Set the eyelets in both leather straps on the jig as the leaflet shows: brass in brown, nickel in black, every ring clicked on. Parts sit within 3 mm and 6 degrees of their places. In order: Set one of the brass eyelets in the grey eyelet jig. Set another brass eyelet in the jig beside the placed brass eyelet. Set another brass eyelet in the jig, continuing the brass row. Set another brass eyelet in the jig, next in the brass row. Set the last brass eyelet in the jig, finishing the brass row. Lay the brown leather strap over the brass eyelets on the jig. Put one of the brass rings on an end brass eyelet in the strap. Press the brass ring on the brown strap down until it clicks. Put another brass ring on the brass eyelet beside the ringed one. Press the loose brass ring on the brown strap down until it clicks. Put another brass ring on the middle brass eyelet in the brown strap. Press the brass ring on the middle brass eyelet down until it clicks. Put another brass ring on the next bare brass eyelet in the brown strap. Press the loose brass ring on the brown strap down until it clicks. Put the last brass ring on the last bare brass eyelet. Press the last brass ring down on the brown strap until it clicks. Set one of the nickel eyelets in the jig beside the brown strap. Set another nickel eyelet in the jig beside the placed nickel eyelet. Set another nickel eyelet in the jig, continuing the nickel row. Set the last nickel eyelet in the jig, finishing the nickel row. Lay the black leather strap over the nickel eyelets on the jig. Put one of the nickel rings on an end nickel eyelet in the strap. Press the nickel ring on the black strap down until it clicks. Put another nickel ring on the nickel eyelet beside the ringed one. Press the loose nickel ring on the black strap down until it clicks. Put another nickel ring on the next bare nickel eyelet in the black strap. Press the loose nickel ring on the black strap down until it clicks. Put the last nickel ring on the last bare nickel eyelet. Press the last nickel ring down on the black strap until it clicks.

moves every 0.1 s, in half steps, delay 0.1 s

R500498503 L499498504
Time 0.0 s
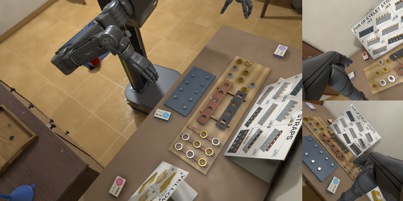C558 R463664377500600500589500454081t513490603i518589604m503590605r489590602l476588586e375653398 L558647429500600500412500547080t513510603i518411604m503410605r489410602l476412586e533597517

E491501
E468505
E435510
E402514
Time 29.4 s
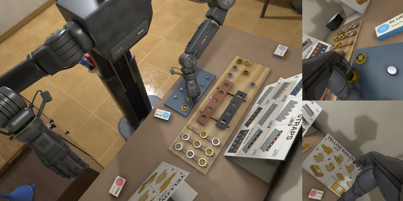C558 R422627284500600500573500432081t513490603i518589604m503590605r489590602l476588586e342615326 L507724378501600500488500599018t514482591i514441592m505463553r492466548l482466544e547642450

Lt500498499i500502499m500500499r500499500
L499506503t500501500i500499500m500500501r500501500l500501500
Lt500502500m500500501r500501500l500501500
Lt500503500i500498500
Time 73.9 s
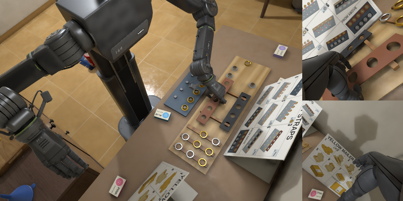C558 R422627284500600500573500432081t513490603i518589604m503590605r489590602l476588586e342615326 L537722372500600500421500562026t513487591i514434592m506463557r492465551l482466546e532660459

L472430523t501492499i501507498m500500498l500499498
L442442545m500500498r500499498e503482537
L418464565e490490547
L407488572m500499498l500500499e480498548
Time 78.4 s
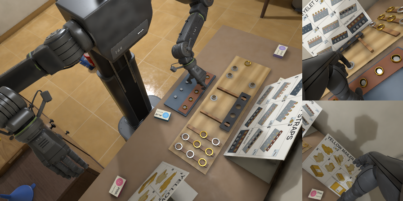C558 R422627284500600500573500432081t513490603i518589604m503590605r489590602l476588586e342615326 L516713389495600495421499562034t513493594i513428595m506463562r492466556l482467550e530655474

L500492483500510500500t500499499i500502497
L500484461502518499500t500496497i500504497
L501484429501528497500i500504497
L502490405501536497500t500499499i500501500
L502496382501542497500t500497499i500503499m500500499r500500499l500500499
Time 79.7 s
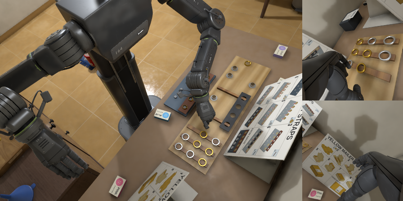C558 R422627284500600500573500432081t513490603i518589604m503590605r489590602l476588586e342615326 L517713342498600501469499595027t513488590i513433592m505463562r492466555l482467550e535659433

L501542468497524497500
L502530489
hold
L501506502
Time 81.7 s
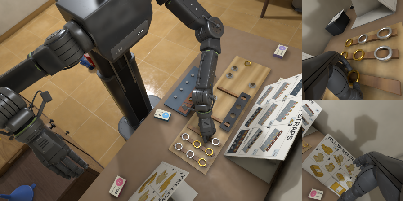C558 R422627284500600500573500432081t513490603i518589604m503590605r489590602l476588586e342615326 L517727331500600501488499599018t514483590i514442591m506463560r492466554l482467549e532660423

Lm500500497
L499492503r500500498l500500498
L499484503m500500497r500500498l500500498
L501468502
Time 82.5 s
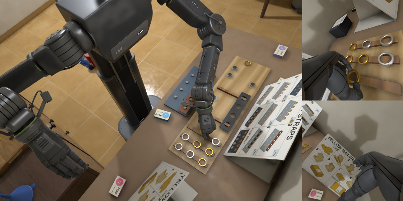C558 R422627284500600500573500432081t513490603i518589604m503590605r489590602l476588586e342615326 L517719332500600500488500599017t514482591i514442592m506463554r492466549l482467544e534658425

L448452610t500494497m500499499r499499499l500499499
L434480636e506504607
L431500644e496506613
L433520633501500502500e488508603
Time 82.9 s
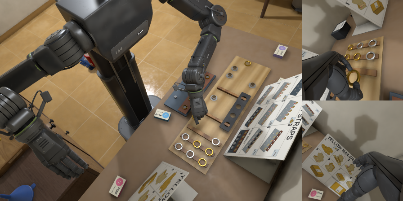C558 R422627284500600500573500432081t513490603i518589604m503590605r489590602l476588586e342615326 L509711349501600500488500599017t514482591i514441592m506462553r491465548l482466543e538657438

L445536613e480510587
L459548578r500499499l500499499e478512560
L477550547e481512535
L489538521
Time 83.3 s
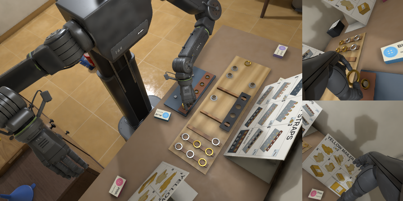C558 R422627284500600500573500432081t513490603i518589604m503590605r489590602l476588586e342615326 L500717366500600500488500599017t514482591i514441592m506462553r491465547l482465543e535659453

L495522510
hold
hold
hold
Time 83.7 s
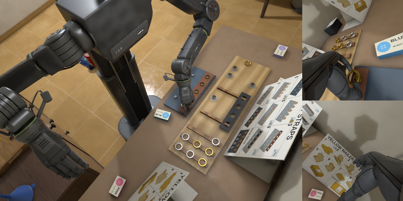C558 R422627284500600500573500432081t513490603i518589604m503590605r489590602l476588586e342615326 L499721368500600501488499599017t514482591i514441592m506462553r491464547l482465542e533660455

L500508500
L502518499
L502522499
L500522500
L498516501
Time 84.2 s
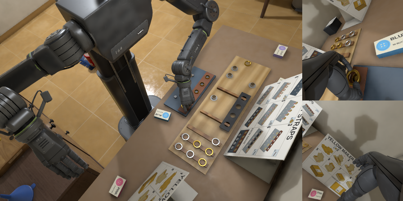C558 R422627284500600500573500432081t513490603i518589604m503590605r489590602l476588586e342615326 L499723368500600501488499599017t514482591i514441592m506462553r491464547l482465542e533661455

L499512503t500495498i501506498
Lt500498499i500502499
L501504502t500501500i500499500
L501502502t500502500
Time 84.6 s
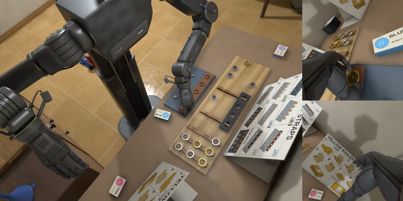C558 R422627284500600500573500432081t513490603i518589604m503590605r489590602l476588586e342615326 L499726367500600501488499599017t514482591i514441592m506462553r491464547l482465542e532661454

Lt500503500i500498500
hold
hold
Lt500499500i500498500m500501503r500500501l500501502
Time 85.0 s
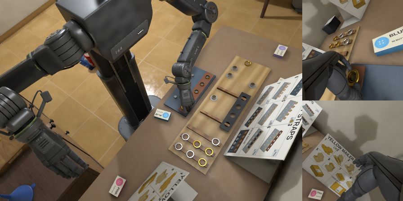C558 R422627284500600500573500432081t513490603i518589604m503590605r489590602l476588586e342615326 L499726367500600501488499599021t514485591i514439592m506462553r491464547l482465542e532662454

Li500499500m500501506r500501503
L501494504m500501506r500503504l501502505
L502488506m500500505r500501505l500501503
L502486506m500500504
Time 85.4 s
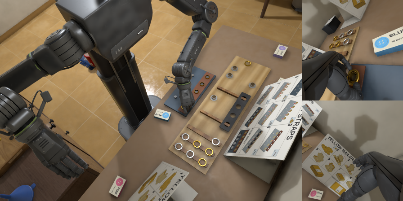C558 R422627284500600500573500432081t513490603i518589604m503590605r489590602l476588586e342615326 L499726367500600501488499599020t514484591i514438592m506463558r492466549l482466545e532662454

L501486504498500501500r500500503l500500501
L499490503l501500501
Lr500500502
Lr500500502l500500501
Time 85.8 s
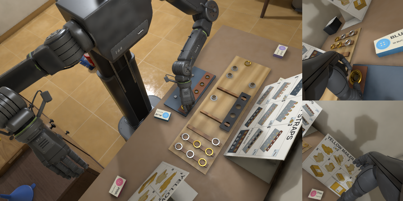C558 R422627284500600500573500432081t513490603i518589604m503590605r489590602l476588586e342615326 L500724368500600500488500599020t514484591i514438592m506463562r492466554l482467547e533661455

Lt500497500i500503500l500501502
Lt500495500i500505500
Li500505500
Li500505500
Lt500498500i500504500
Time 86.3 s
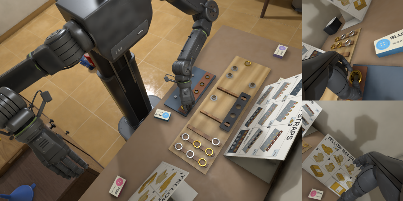C558 R422627284500600500573500432081t513490603i518589604m503590605r489590602l476588586e342615326 L500724368500600500488500599014t514480591i514442592m506463562r492466555l482468549e533661455

hold
Lt500498500i500502500
Lt501497500
Lt501499499i501503499
Li500500499
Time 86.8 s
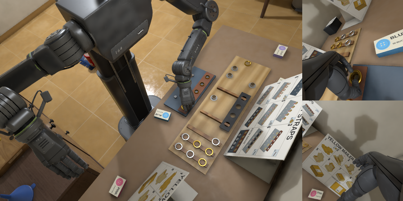C558 R422627284500600500573500432081t513490603i518589604m503590605r489590602l476588586e342615326 L500724368500600500488500599010t514477591i515446592m506463562r492466555l482468549e533661455

Lt500500499i500502499
Lt500499500i500499500
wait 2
L499504503
L499508503t500501500i500498500
L499510503
L501510502
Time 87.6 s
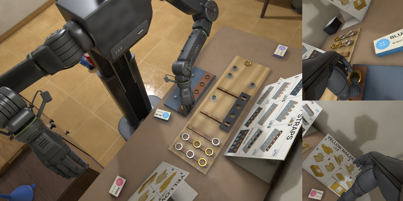C558 R422627284500600500573500432081t513490603i518589604m503590605r489590602l476588586e342615326 L500724368500600500488500599008t515475590i515446591m506463562r492466555l482468549e532661455

L501510502
L501512502i499499501
L501514502
L501516502t500502501i499497502
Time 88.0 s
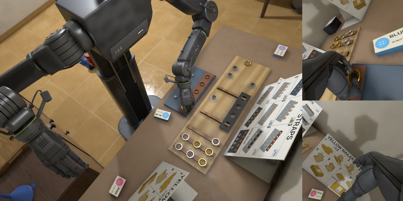C558 R421627284500600500573500432081t513490603i518589604m503590605r489590602l476588586e342615326 L500725368500600500488500599009t515476589i515445590m506463562r492466555l482468549e532661455

L501518502t500503502
L501520502i499497503
L501522502t500503503i499496504
L501524502i498495504
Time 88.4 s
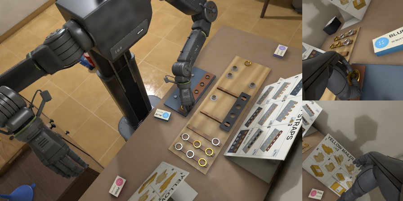C558 R421627284500600500573500432081t513490603i518589604m503590605r489590602l476588586e342615326 L499726368500600499488501599009t514477589i515446589m506463562r492466555l482468549e532661455

hold
L501524504502500499500t499504504i498494505
Li498493505
Lt500504505
Li498492506
Lt500505505i498491506
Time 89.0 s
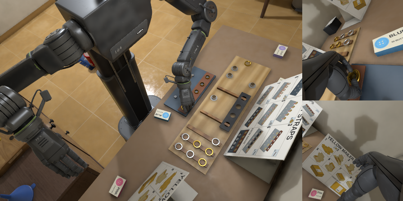C558 R421627284500600500573500432081t513490603i518589604m503590605r489590602l476588586e342615326 L499726368500600499488501599009t514477589i515446589m506463562r492466555l482468549e532662455

L501518502t499507505i497488506
L501506502t500508505i497487506
L503492501t500509505i497486506
L503480501t500510505i497486505
L505460496t500513503i497483503e515486494
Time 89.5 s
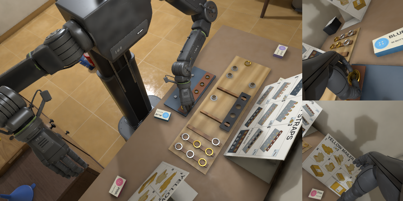C558 R421627284500600500573500432081t513490603i518589604m503590605r489590602l476588586e342615326 L499725368500600499488501599013t514479591i514443592m506463562r492466555l482468549e532661455

L505434485t499511499i500495497e522480485
L510426458t499503497i500501496e525482458
L516434419t499499497i501505497e520490424
L524456382t500497498e511498393
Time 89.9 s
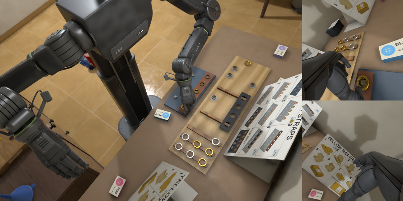C558 R422627284500600500573500432081t513490603i518589604m503590605r489590602l476588586e342615326 L500717365500600500488500599032t513492593i512430593m506463562r492466555l482468549e535659453

L528476361t500498499e500500376
L530494354e490500371
L530504354e481496372
L528516365e472496382
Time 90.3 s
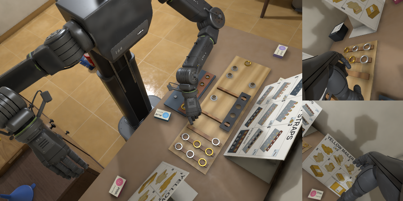C558 R422627284500600500573500432081t513490603i518589604m503590605r489590602l476588586e342615326 L504712344500600501488499599027t513488591i513433592m506463562r492466555l482468549e535659434

L524528384e465498398
L519540414497498499500e464502422
L512548448
L506542476
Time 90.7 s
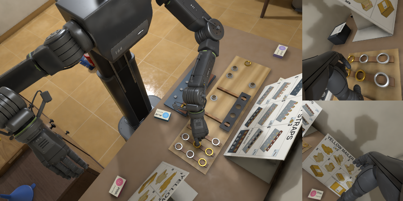C558 R422627284500600500573500432081t513490603i518589604m503590605r489590602l476588586e342615326 L508716323500600501488499599027t513488591i513433592m506463562r492466555l482468549e531658417

L502528495
hold
hold
hold
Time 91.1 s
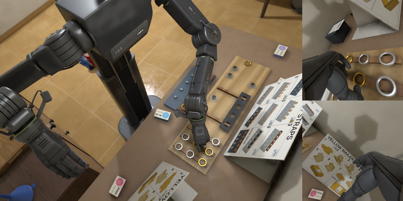C558 R422627284500600500573500432081t513490603i518589604m503590605r489590602l476588586e342615326 L509721320500600500488500599027t513488591i513433592m506463562r492466555l482468549e528659414

hold
L498516501
L498530501t500497500i500503500
L499534503t501495500i501505500
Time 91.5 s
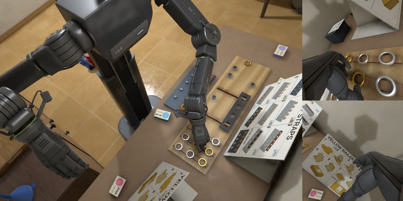C558 R422627284500600500573500432081t513490603i518589604m503590605r489590602l476588586e342615326 L509722320500600500488500599027t513488591i513433592m506463562r492466555l482468549e527660414

L499528503i501505500
L499518503i501505500
L499510503t500498500i500505500
Li500505500
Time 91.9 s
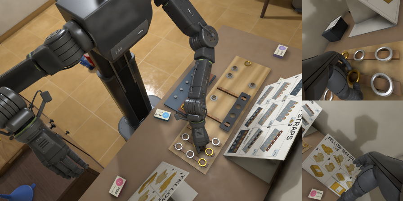C558 R422627284500600500573500432081t513490603i518589604m503590605r489590602l476588586e342615326 L509727320500600500488500599020t514484591i514438592m506463562r492466555l482468549e525661413

Lt499503499i500501499
Lt500500499i501503498r500500499
Lt501496499i501505498m500500497r500500497l501499498
Lt501493499
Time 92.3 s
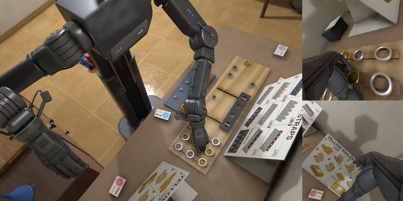C558 R422627284500600500573500432081t513490603i518589604m503590605r489590602l476588586e342615326 L509727320500600500488500599019t513485590i514442591m506463562r492466555l482468549e525661413

hold
Lt500493498i501507498m500500497r500500498l500500498
L501498502r500500498
L501492502m500500497r500500498l500500498
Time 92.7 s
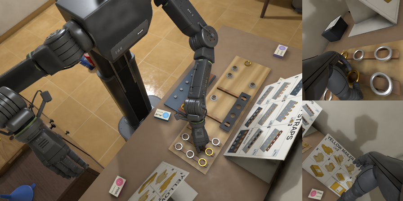C558 R422627284500600500573500432081t513490603i518589604m503590605r489590602l476588586e342615326 L509727320500600500488500599017t514483591i514442591m506463558r492466552l482467547e525661413

L501482502
L501468502i501508497m500500497r500500498l500499498
L500452504
L499436515
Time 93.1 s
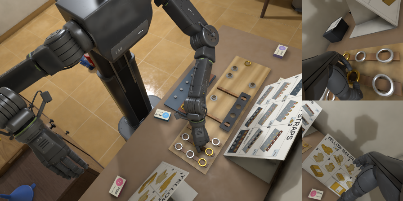C558 R422627284500600500573500432081t513490603i518589604m503590605r489590602l476588586e342615326 L509724320500600500488500599017t514482591i514441592m506463555r492466550l482466545e526661413

L498428535m500499498r500499498l500499498e539480530
L497436572
L497452606
L497472632
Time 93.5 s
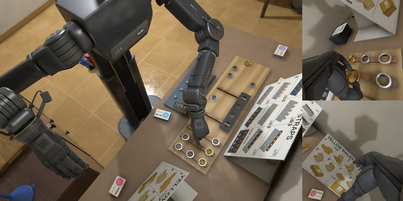C558 R422627284500600500573500432081t513490603i518589604m503590605r489590602l476588586e342615326 L509715324500600499487501599017t514482591i514441592m506463553r492466548l482465543e531658418

L497486644r500499499
L496498651
L496504651503502501500
L494512648
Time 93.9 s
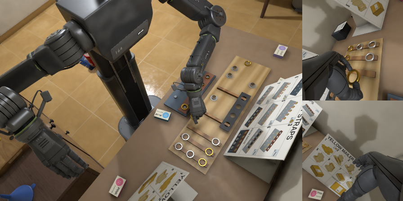C558 R422627284500600500573500432081t513490603i518589604m503590605r489590602l476588586e342615326 L509711349501600499487501599017t514482591i514441592m506462553r492465547l482465543e537658438

L494518641e504468623
L494528626e498468608
L497536604
L497544572
